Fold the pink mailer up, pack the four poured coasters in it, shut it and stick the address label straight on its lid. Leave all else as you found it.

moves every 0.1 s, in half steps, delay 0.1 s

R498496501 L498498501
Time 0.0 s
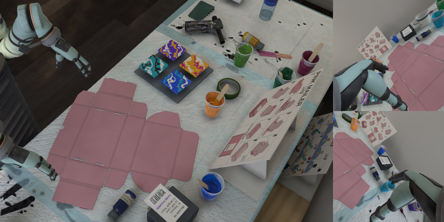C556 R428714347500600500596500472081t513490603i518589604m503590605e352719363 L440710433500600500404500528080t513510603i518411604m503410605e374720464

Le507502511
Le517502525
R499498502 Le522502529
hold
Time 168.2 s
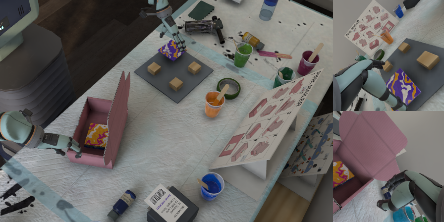C556 R443732370521598498598479492034t513516605i518562605m503562605e353657345 L522752510499600500426500568080t513512603i520392594m503392600e470659568

hold
hold
L498498499
hold
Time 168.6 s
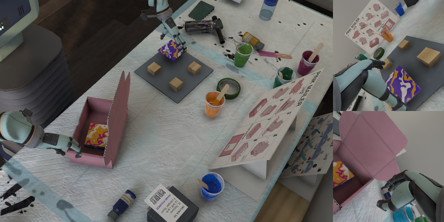C556 R443732370521598498598479492034t513516605i518562605m503562605e353657345 L523754510500600500426500567080t513512603i520392594m503392600e470660568

L498506499
L498522499
L499532498
L500528500
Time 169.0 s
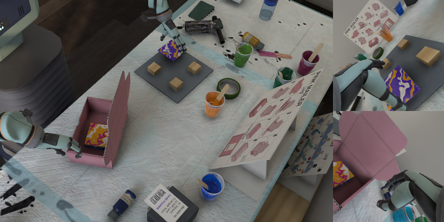C556 R443732370521598498598479492034t513516605i518562605m503562605e353657345 L523756510500600500426500567080t513512603i520392594m503392600e471662567

L498524501500500500500
L496524501
L496518501
hold
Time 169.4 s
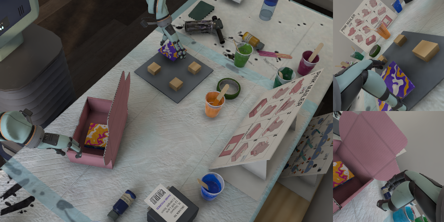C556 R443732370521598498598479492034t513516605i518562605m503562605e353657345 L523763510500600500426500567080t513512603i520392594m503392600e472668566

L498498501
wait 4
L498496499
hold
hold
hold
Lt499488502m500512504
Lt498482503
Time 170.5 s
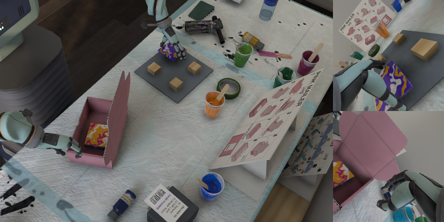C556 R443732370521598498598479492034t513516605i518562605m503562605e353657345 L523764510500600500426500567080t513512603i520392594m503392600e472669566

Lm500511503
hold
Lt503500500m500507502
Lt504501500m501512503
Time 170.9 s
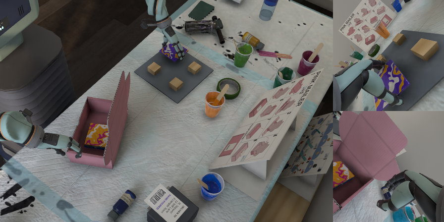C556 R443732370521598498598479492034t513516605i518562605m503562605e353657345 L523764510500600500426500567080t511499605i520392594m503400603e472669566

Lt508502500m501515504
Lt507499500m501515503
Lt503497500
Lt495495501m500507502
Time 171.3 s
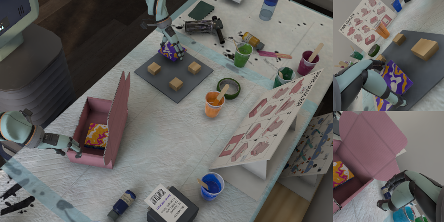C556 R443732370521598498598479492034t513516605i518562605m503562605e353657345 L523764510500600500426500567080t518505604i520392594m504408605e472669566

L498498501
hold
L498496501
L498482501
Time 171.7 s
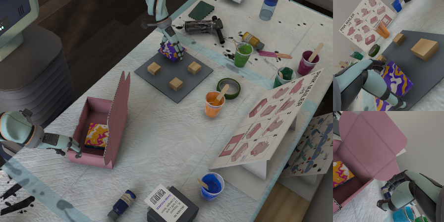C556 R443732370521598498598479492034t513516605i518562605m503562605e353657345 L523764510500600500426500567080t515506604i520392594m504409606e472669566

L498462499
L493430496
L483410490500504500500
L458428467500516500500
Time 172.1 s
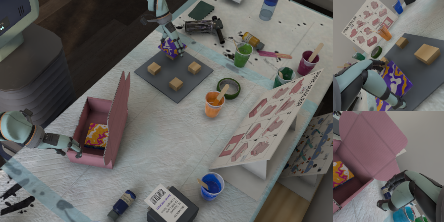C556 R443732370521598498598479492034t513516605i518562605m503562605e353657345 L523756509500600500426500567080t514506604i520392594m503409606e471663567

L435460447501526502500
L421482436501532502500
L416492433500534500500e511498485
L416496433500534500500
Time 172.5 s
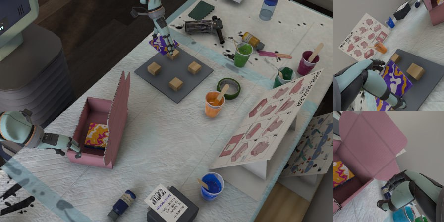C556 R443732370521598498598479492034t513516605i518562605m503562605e353657345 L511746499500600501438500579080t514506604i520392594m503409606e469656568

L416496433499534502500
L415496433499534502500
L415496433498534501500
L416498433500534500500
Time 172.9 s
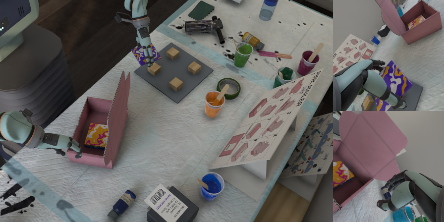C556 R443732370521598498598479492034t513516605i518562605m503562605e353657345 L493745484500600501461499592080t514506604i520392594m503409606e473658564

L416498433500534500500
L418496432499532502500e530512434
L422496429499532502500
L430496423500530500500
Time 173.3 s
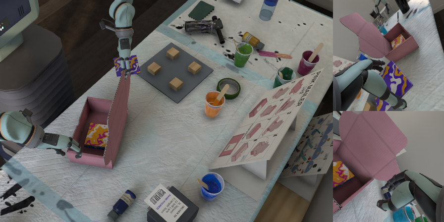C556 R443732370521598498598479492034t513516605i518562605m503562605e353657345 L475745469500600501485499599080t514506604i520392594m503409606e479661553

L437496417500526500500
L450496410498520501500
L461496405498516501500
L472496402498512501500
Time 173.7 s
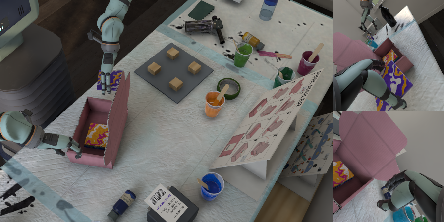C556 R443732369521598498598479492034t513516605i518562605m503562605e353657345 L462745450500600501505499600080t514506604i520392594m503409606e485664533

L482496399498510501500e495494392
L488496400498508501500e486490392
L490496399498506499500
L492496397498504499500
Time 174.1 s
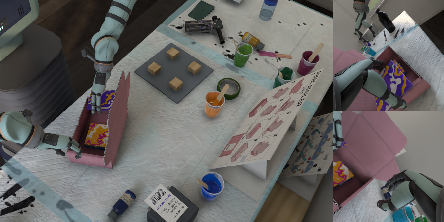C556 R443732369521598498597479492034t513516605i518562605m503562605e353657345 L458745427499600501514499599080t514506604i520392594m503409606e485663509

L494494404498504499500
L496494443
L500496484
L502496501
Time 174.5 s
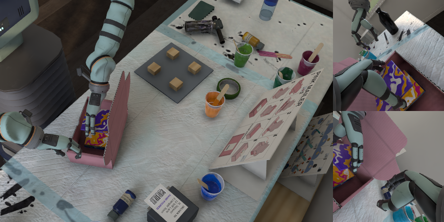C556 R443732369521598499598479492034t513516605i518562605m503562605e352657345 L456746408500600501517499599080t514506604i520392594m503409606e479662491

hold
hold
hold
L501498504
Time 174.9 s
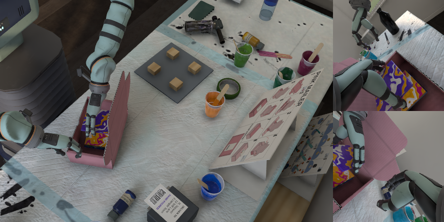C556 R443732370521598498598479492034t513516605i518562605m503562605e352657345 L457745408500600500517500599080t514506604i520392594m503409606e479663491

hold
hold
hold
L499536502500504500500
